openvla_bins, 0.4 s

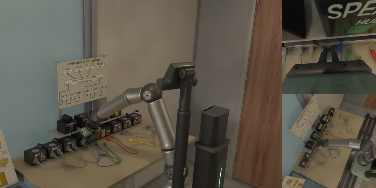R -322 277 1745, -41 73 55, 65 -19 73, 14. Base. Camera 806, 4 -96 -28

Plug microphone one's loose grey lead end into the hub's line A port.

122 126 134 132 127 131 0 128 128 128
